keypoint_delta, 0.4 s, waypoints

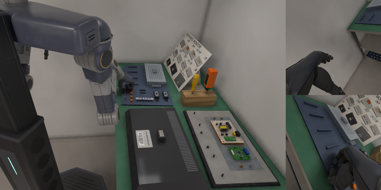R -60 681 1012, 0 100 0, 78 0 62, 5, tips 18 32 106, 18 61 108, 6 44 74, -10 40 66, -21 39 60. L -490 487 1061, 0 100 0, -29 0 -96, 96, tips 15 12 123, 21 -106 124, 4 -106 125, -13 -107 122, -28 -104 102. Base. Camera 689, 4 57 82, 100 -7 0

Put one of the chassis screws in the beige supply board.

R500500500504500503496500497t500503500i501493500m500500501r500500500l500500500 L500500500500500500500500500 B500500500
